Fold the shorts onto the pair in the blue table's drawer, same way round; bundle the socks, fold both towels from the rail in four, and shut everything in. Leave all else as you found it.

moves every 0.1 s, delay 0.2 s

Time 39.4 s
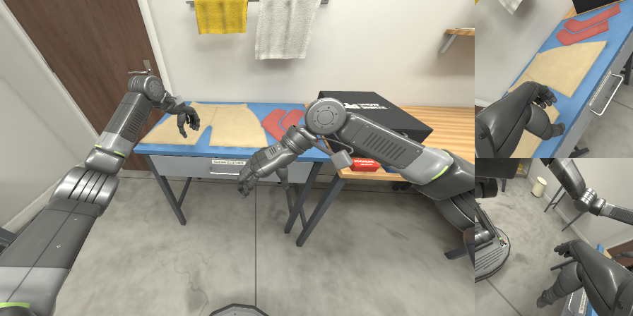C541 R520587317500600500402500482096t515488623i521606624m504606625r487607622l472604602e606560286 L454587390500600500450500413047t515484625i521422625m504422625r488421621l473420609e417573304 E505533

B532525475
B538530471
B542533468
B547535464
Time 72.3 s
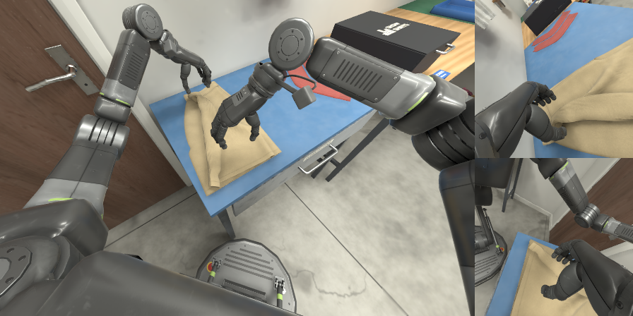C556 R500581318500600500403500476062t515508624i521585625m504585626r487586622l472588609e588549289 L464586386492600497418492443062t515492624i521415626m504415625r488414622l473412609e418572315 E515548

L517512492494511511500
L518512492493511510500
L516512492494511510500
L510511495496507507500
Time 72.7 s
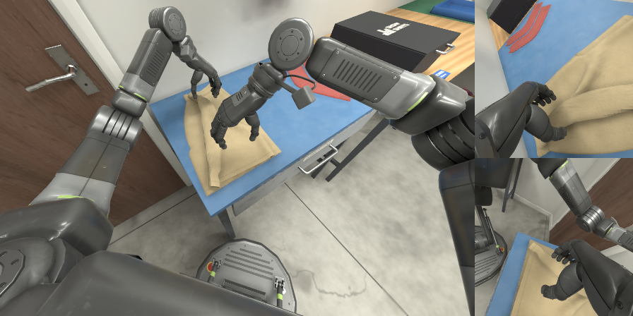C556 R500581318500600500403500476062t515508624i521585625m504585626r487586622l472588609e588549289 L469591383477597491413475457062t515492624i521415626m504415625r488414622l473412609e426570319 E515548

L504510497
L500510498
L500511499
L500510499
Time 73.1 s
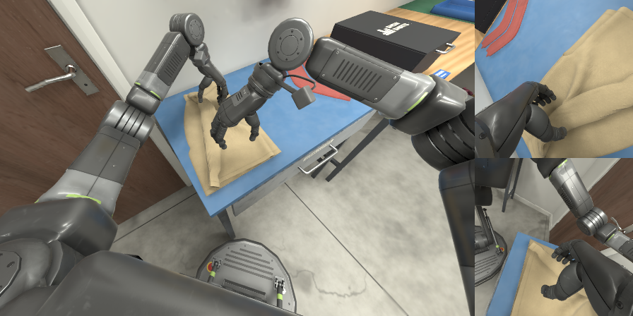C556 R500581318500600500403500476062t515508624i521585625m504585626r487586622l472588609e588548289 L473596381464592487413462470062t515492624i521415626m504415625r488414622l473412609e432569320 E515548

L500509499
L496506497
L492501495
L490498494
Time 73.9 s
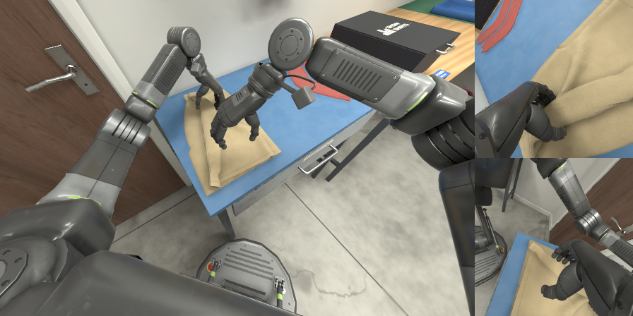C556 R500581318500600500403500476062t515508624i521585625m504585626r487586622l472588609e588548289 L469603379464593488413462470062t515492624i521415626m504415625r488414622l473412609e428573318 E515548

L489498494
L489499494
L489499495
L490499495
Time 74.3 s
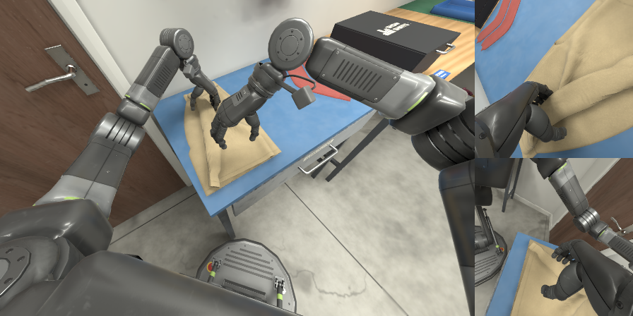C556 R500581318500600500403500476062t515508624i521585625m504585626r487586622l472588609e588549289 L465603377464593488412462470063t515492624i521414626m504415625r488414622l473412609e423575317 E515548

L490498495
L494498496
hold
hold
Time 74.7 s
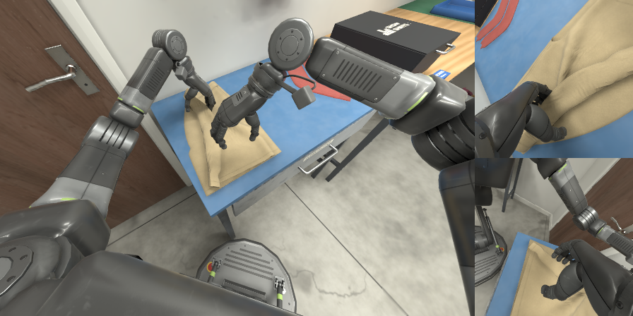C556 R500581318500600500403500476062t515508624i521585625m504585626r487586622l472588609e588549289 L460603376464593488412462470063t515492624i521414626m504414625r488414622l473412609e420575315 E515548

hold
L500499499
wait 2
Li500501499
hold
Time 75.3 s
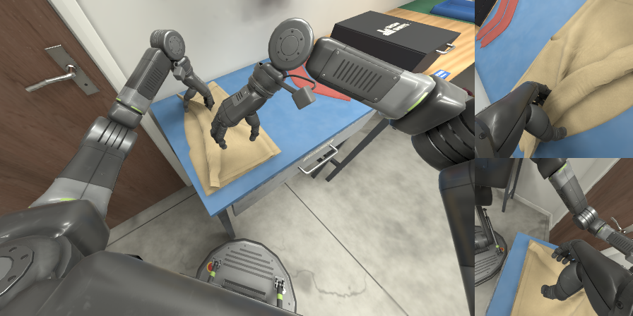C556 R500581318500600500403500476062t515508624i521585625m504585626r487586622l472588609e588549289 L459603375464593488412462470063t515492624i521415625m504414625r488414622l473412609e419575315 E515548

hold
L495498492501499498500i500501500e489501495
L489498487502498496500
L485497484502498496500i500501501
R502499499 L487498484501498496500
R508499503500502500500 L492498484501498496500
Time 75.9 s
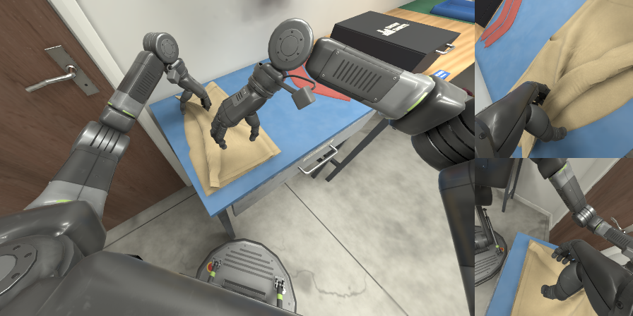C556 R500581318500600500403500476062t515508624i521585625m504585626r487586622l472588609e588549289 L456603372468594489412466467063t515492624i521414625m504414625r488414622l473412609e414576312 E515548

R513499507500504500500 L497499484501498496500
R515499508500504500500 L499499484501498497500
R515499508500504500500 L499499483501499497500
R515499509500504500500 L499498483501499497500
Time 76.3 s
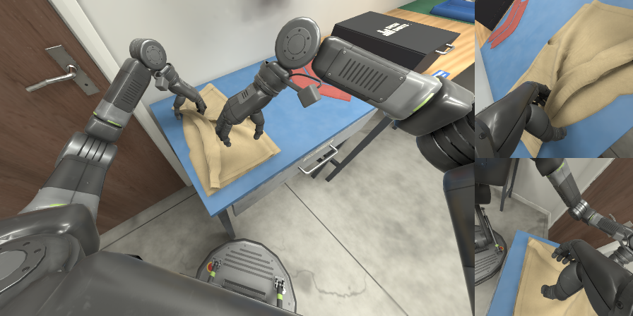C556 R503581320500600500402500479062t515508624i521585625m504585626r487586622l472588609e590549289 L453602366474596490411472464063t515492624i521415626m504414625r488414622l473412609e406579306 E515548

R515499509500504500500 L499498484501498497500i500499500
R515499509500504500500 L499499484501498497500i500499500
R515499508501504500500 L499499483501498497500
R516499509501504500500 L502499480501498497500
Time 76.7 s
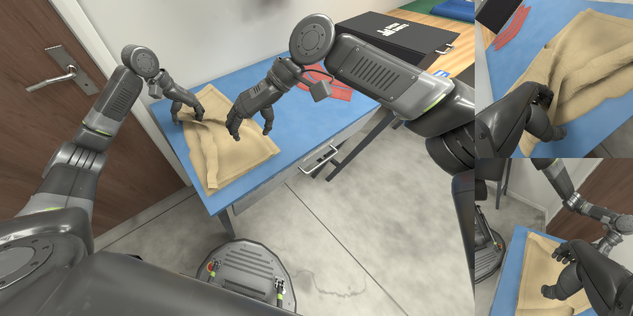C556 R509581324500600500401500484062t515508624i521585625m504585626r487586622l472588609e593549287 L453602360478597491411476462063t515492624i521415626m504414625r488414622l473412609e401581301 E515548

R517499510500504500500 L504499478502497497500
R518499510500503500500 L504499477502497497500
R518499510500503500500e505497497 L504500476501497496500
R517499510500504500500 L505500476501497496500
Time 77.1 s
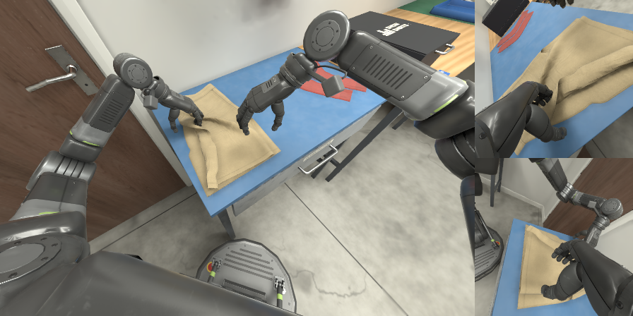C556 R516581329500600500400500491062t515508624i521585625m504585626r487586622l472588609e597550285 L454603351483598493411482458063t515492624i521415626m504414625r488414622l473412609e395583295 E515548

R517498510500504500500 L505500476501497497500
R517499510500503500500 L505500476501497497500
R518499511500503500500 L504500476501497497500
R518499511501504500500 L504500476501498497500
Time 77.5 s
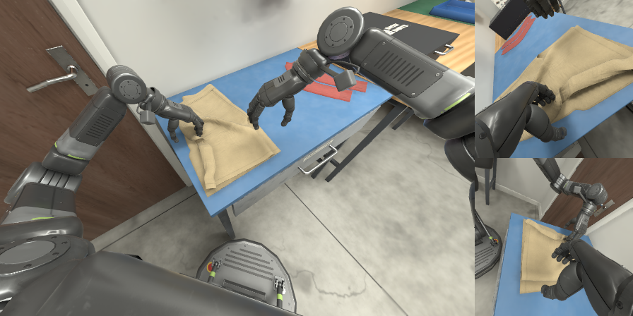C556 R523581334500600500400500496062t515508624i521585625m504585626r487586622l472588609e599550284 L456603342489599494412487453063t515492624i521415626m504414625r488414622l473412609e388583288 E515548

R518499510501504500500 L505500477501499498500
R517499509500504500500 L506500478501498498500
R517499510500504500500 L506499478501498498500
R518499511500504500500 L506500477501498498500
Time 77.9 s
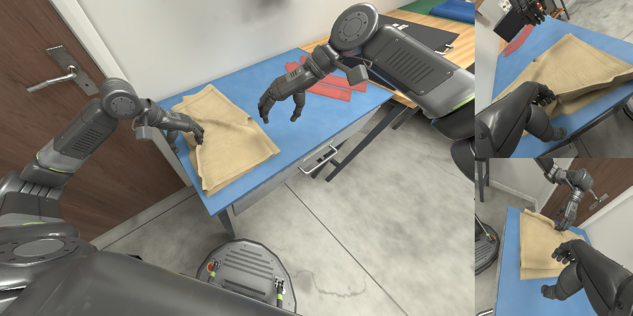C556 R531581339500600500400500501062t515508624i521585625m504585626r487586622l472588609e601550283 L458604332492600496413491451063t515492624i521414626m504414625r488414622l473412609e383581281 E515548

R518499511500504500500 L506500477501498498500
R517499510500504500500 L506500477501499498500
R516499509501504499500 L505499479501499498500
R511499505 L503499487
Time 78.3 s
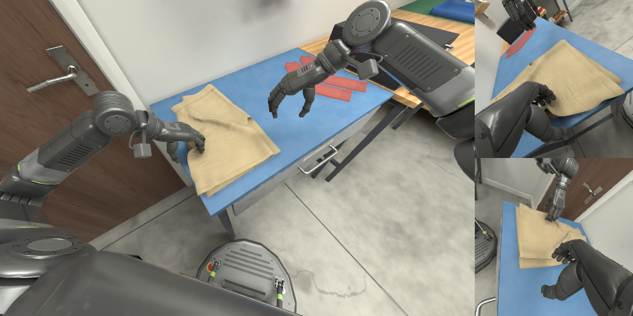C556 R538581344499600500400500507062t515508624i521585625m504585626r487586622l472588609e602550282 L460604323496600497415495448063t515492624i521414626m504414625r488414622l473412609e378578275 E515548

R504498501500501500500e501496499
L501499499
hold
L500497499
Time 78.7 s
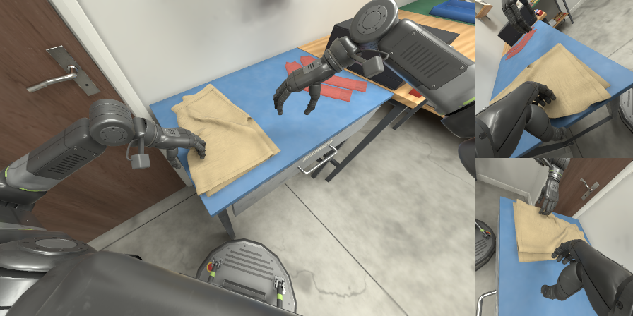C556 R542581346500600500401500510062t515508624i521585625m504585626r487586622l472588609e603549282 L461604319497600498415496447063t515492624i521414626m504414625r488414622l473412609e376576272 E515548

L497488502501498499500
L493479506502496499500
L492475508502495498500
L492474510501494498500t500503500i500497500m500497500r500497500l500498500
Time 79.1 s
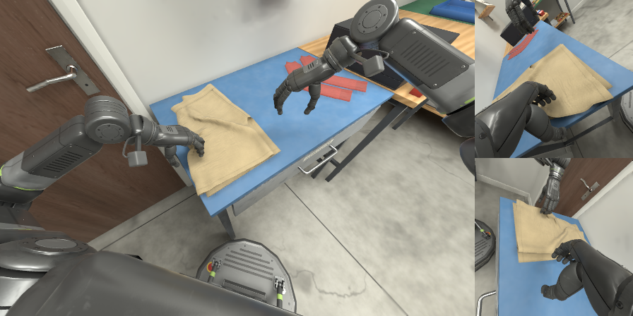C556 R541581346500600500401500510062t515508624i521585625m504585626r487586622l472588609e603549282 L460601320498600499416498446063t515492624i521414626m504414625r488414622l473412609e376575272 E515548

L490477519500490499500t500505500i500495500m500495500r500495500l500496499
L487479529500485500500l500496499
L485480534500482500500
L485480534500482500500
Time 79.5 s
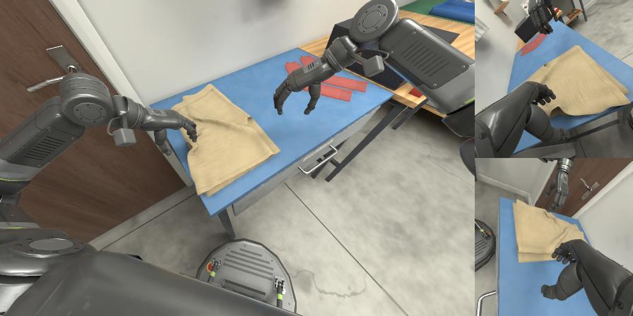C556 R541581346500600500401500510062t515508624i521585625m504585626r487586622l472588609e603549282 L456591327500600500423500436070t515495625i521411626m504411625r488410622l472409609e375570273 E515548

L486480533501483500500
L486480533501482501500
L486480533500482501500
L486480534501482500500
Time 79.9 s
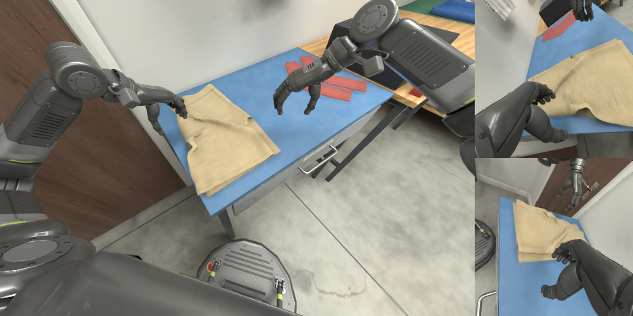C556 R541581346500600500401500510062t515508624i521585625m504585626r487586622l472588609e603549282 L450584340501600500440500420072t515497624i521410626m504409625r488409622l473408608e378570280 E515548

R501499499 L486481533501483500500
L487481531500484501500
L492487519500489501500
hold
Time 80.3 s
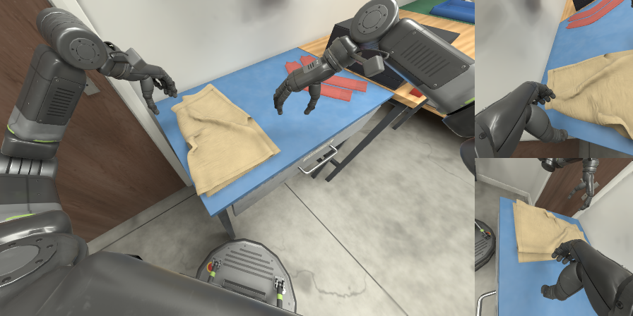C556 R541581346500600500401500510062t515508624i521585625m504585626r487586622l472588609e603549281 L443575356500600499466500406072t515497624i521410626m504409625r488409622l473408608e385571290 E515548

hold
hold
L497511508498501501500
L493523518494501502500
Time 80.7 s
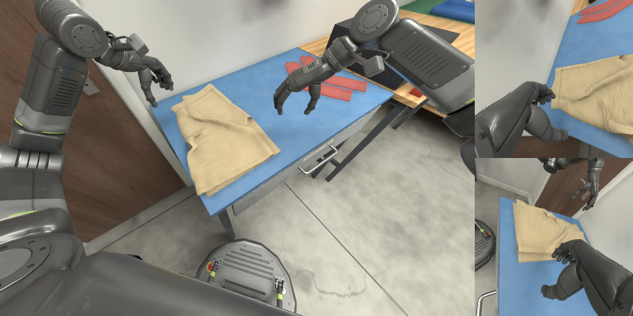C556 R541581346500600500401500510062t515508624i521585625m504585626r487586622l472588609e603549281 L441573360500600499473499404072t515497624i521410626m504409625r488409622l473408608e388570294 E515548

L491529522492501502500
L492527522492501502500
L492526521493502503500
L492526520493502503500
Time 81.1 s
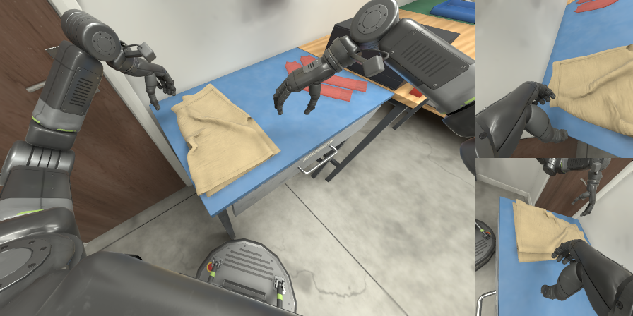C556 R541581346500600500401500510062t515508624i521585625m504585626r487586622l472588609e603549281 L438583367498600490472490405072t515497624i521410626m504409625r488409622l473408608e390573296 E515548

L491527520493501503500
L491526519493501503500
L495519512
L499510504
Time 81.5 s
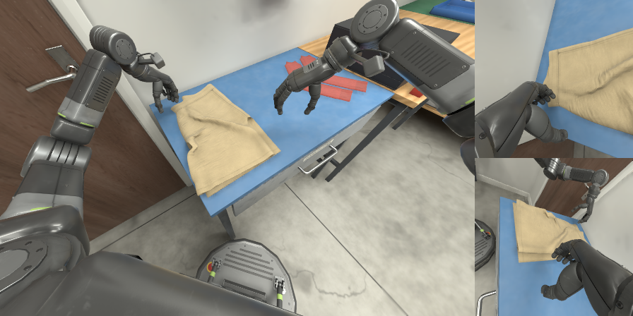C556 R541581346500600500401500510062t515508624i521585625m504585626r487586622l472588609e603549281 L435594375494598480470479407072t515497624i521410626m504409625r488409622l473408608e396575300 E515548

L500507499
L501507498
L501507498
L501507499
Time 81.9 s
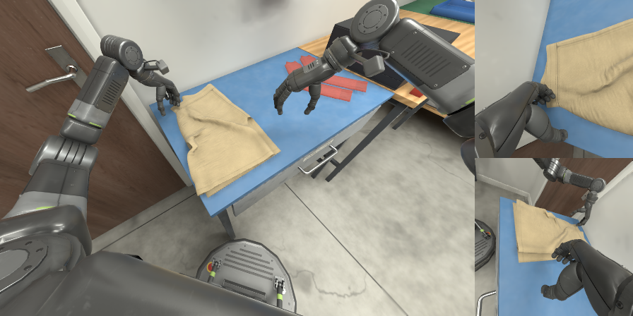C556 R541581346500600500401500510062t515508624i521585625m504585626r487586622l472588609e603549281 L433601378492597477470476408072t515497624i521410626m504409625r488409622l473408608e398576302 E515548

L500507499
L501507499
L501503502
L502501506
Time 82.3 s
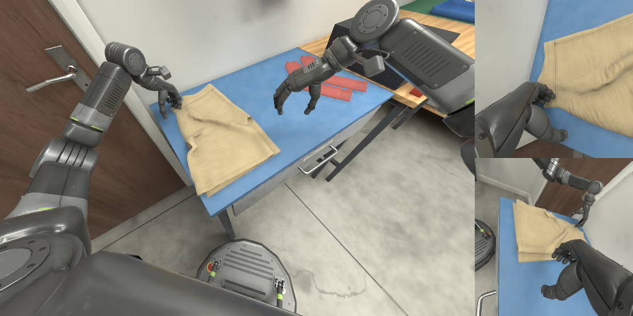C556 R541581346500600500401500510062t515508624i521585625m504585626r487586622l472588609e603549281 L433604378492597477470476408072t515497624i521410626m504409625r488409622l473408608e398578301 E515548

L503501508
L504500508i500498500
L503500508
L503500508m501498501
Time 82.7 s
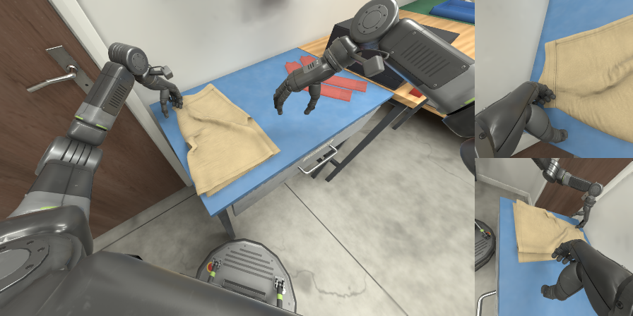C556 R541581346500600500401500510062t515508624i521585625m504585626r487586622l472588609e603549282 L434605381492597478470476408071t515497624i521411626m504410625r488409622l473408608e399578302 E515548

L503500508i500497499
L503500508i500496499
L503500508m500498500
L503500508
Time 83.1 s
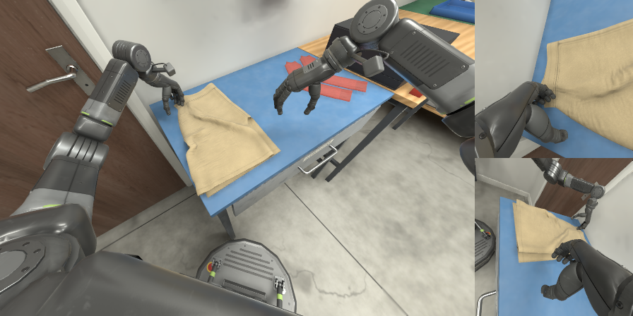C556 R541581346500600500401500510062t515508624i521585625m504585626r487586622l472588609e603549281 L435605385493597478470476408072t515497624i521411625m505410626r488409622l473408608e402577305 E515548

L503500508m500497500
L503500508
L503500508
L503500507i500497500m499498500
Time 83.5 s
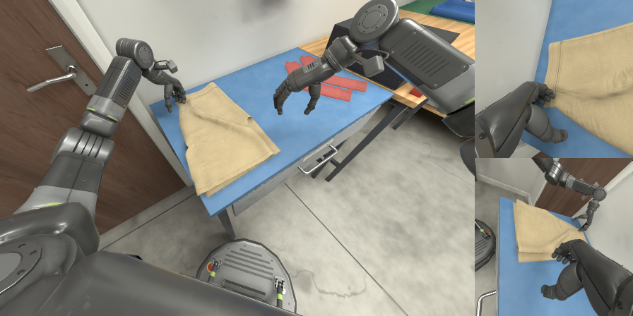C556 R541581346500600500401500510062t515508624i521585625m504585626r487586622l472588609e603549281 L436605389492597478470476408073t515497624i521409625m505410625r488409622l473408608e406576308 E515548

L502500504
hold
hold
L501500499
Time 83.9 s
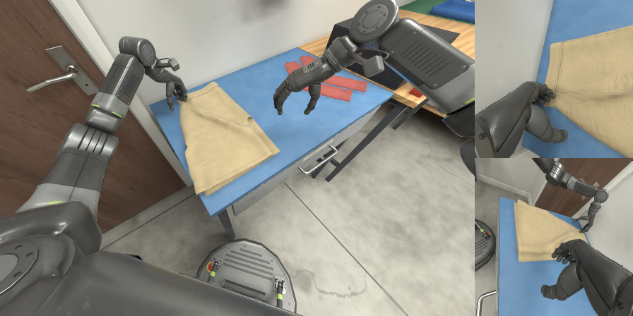C556 R541581346500600500401500510062t515508624i521585625m504585626r487586622l472588609e603549281 L436605391492597478470476408073t515497624i521409625m504409625r488409622l473408608e409575310 E515548

L501498499
L501490499
L500481499i500498500
L501475499m500501500
L501476498i500502500
L501484498
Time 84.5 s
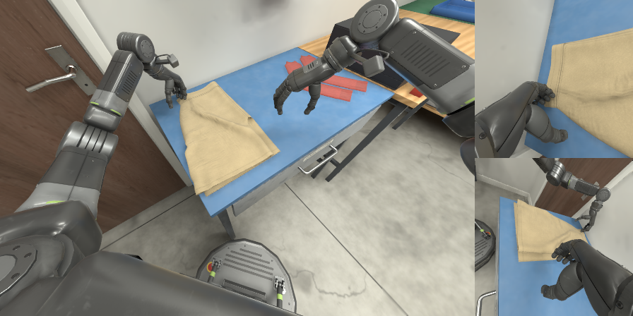C556 R541581346500600500401500510062t515508624i521585625m504585626r487586622l472588609e603549281 L436601391492597477470476408075t515497624i521407625m504408625r488409622l473408608e409574310 E515548

hold
hold
hold
L507498504501494500500t500498500i500503500m500503500r500502500l500501500
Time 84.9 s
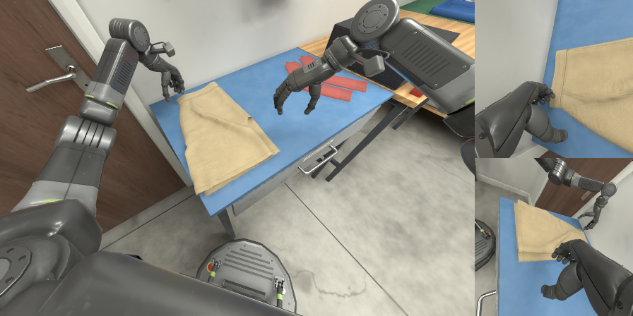C556 R541581346500600500401500510062t515508624i521585625m504585626r487586622l472588609e603549281 L436595391492597477470476408074t515497624i521409625m504409625r488409622l473408608e410571312 E515548

L514498509503488500500t500496500m500501500
L517498512504485500500t500498500m500502500r500501500
L517498512505485500500
L516498511505486500500
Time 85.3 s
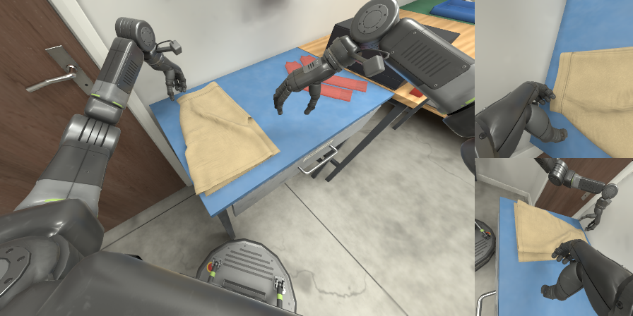C556 R541581346500600500401500510062t515508624i521585625m504585626r487586622l472588609e603549281 L440595394495598479480478404069t515495624i521411625m504410625r488411622l473412610e412571313 E515548

L516499511504486500500
L517499511504486500500l499496499
L517498511504485501500
L516497511504486501500
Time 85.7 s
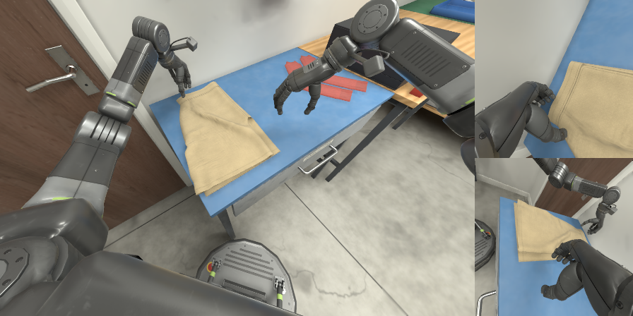C556 R541581346500600500401500510062t515508624i521585625m504585626r487586622l472588609e603549281 L446595399499599484499484401068t515494624i521412625m504411625r488411622l473413610e418571315 E515548

L516498511504486500500
L516499510505486500500
L516499510504486500500
L511503509503488500500
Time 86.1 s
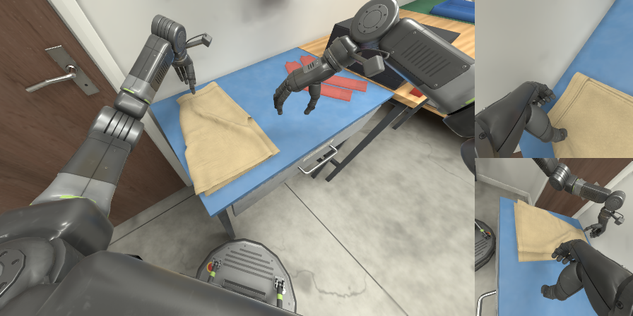C556 R541581346500600500401500510062t515508624i521585625m504585626r487586622l472588609e603549281 L453595405501599489520489403069t515495624i521412625m504411625r488411622l473409609e425571318 E515548

L506509508502491501500
L503512507501492501500
L503511507501492500500
L503511506501492500500
